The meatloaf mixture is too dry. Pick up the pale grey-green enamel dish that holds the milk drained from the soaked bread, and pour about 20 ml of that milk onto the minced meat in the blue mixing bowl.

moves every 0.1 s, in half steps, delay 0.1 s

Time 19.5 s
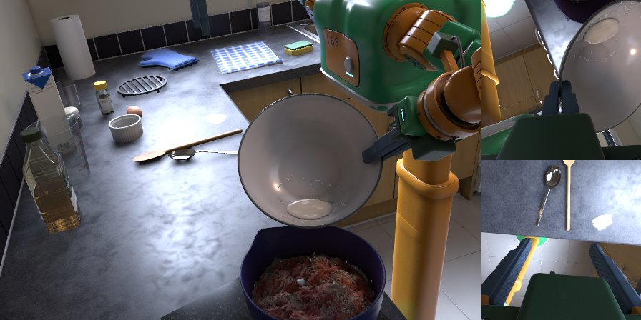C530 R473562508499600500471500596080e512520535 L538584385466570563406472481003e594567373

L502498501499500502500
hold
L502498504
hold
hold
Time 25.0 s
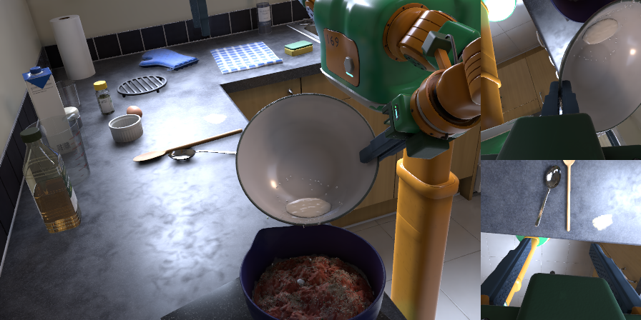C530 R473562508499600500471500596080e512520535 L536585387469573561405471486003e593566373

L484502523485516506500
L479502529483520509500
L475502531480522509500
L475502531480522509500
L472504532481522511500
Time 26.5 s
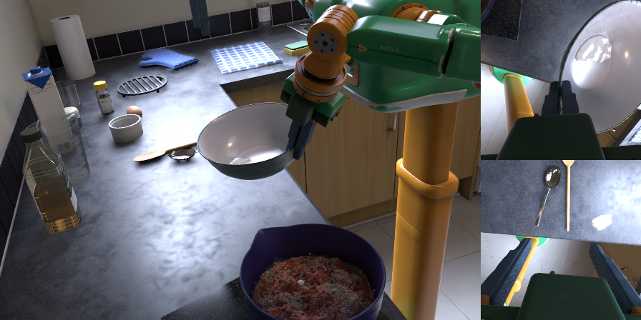C530 R473562508499600500471500596080e512520536 L512595412479590537429460557003e572547367

L454546545493526515500e435460518
L457554542493526515500e430464524
L462558539497524513500e430474527
L469556529498518509500
L482554516499510507500
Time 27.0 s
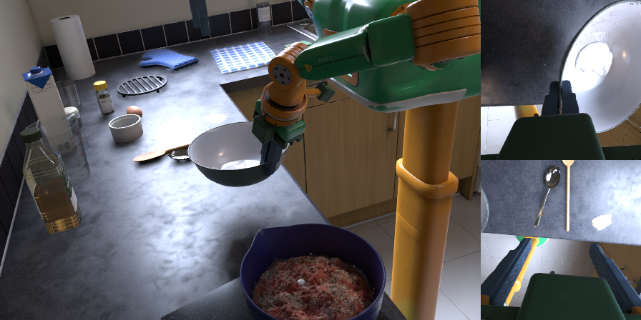C530 R472562509499600500471500596080e512520536 L501609423479591537448458574003e554537372

L493554505e466508514
L503548500
L504540495
L502534497
L503526500
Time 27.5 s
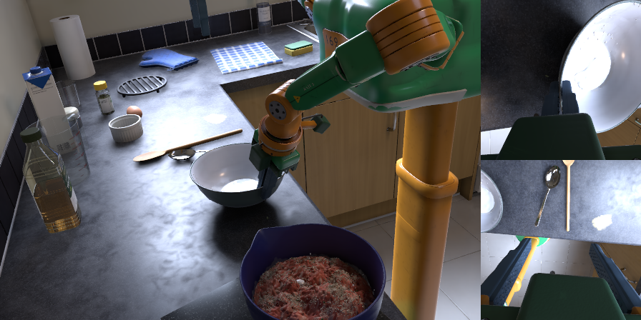C530 R473562509499600500471500596080e512520536 L499622424478590537451457576003e545539376

L503516502
L503510502
hold
hold
hold
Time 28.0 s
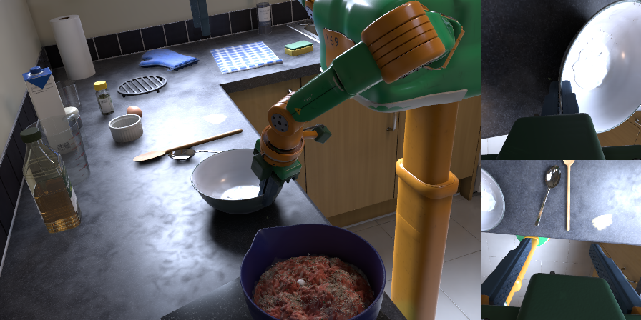C530 R473562509499600499471500596080e512520536 L499626425478590538451456575003e543541376

hold
L502498501500500503500
hold
hold
hold
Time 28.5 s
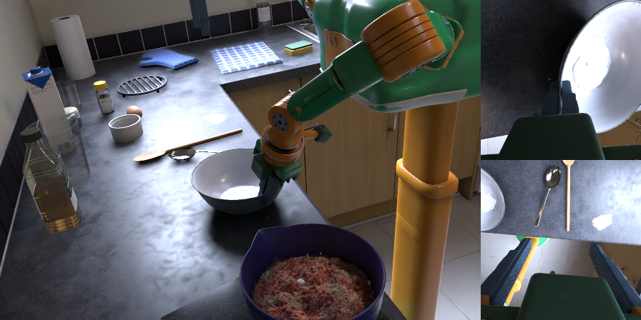C530 R472562509499600499471500596080e512520536 L499625425477590538451456575003e543541376

hold
L503500500501500498527
hold
L502500501500500500500
hold
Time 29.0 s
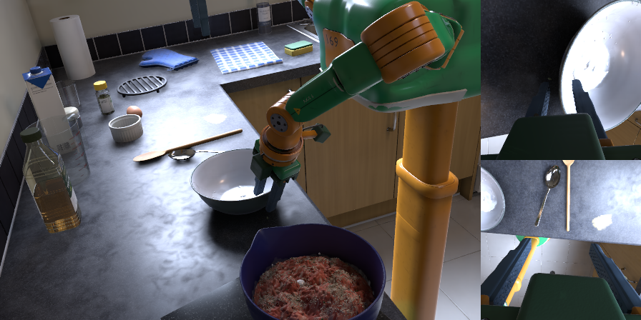C530 R473562509499600499471500596080e512520536 L499625425478590538451456575030e543541376

L504498498
L507492495498500499500
L509480489496500499500
L510462485
L515444481500500500512
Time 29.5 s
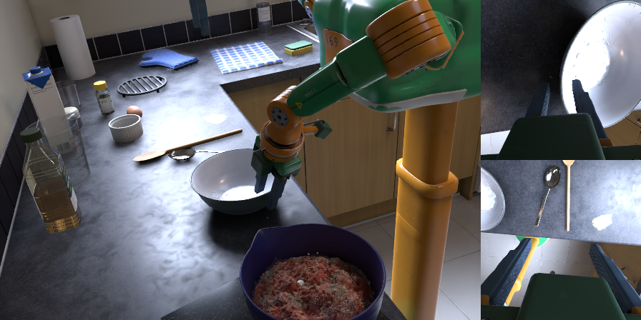C530 R472562509499600499471500596080e512520536 L500621422478591536451458576030e547539375

L517430478
L516420480501500498525
L513416487
L511422493501500498537
L508432496
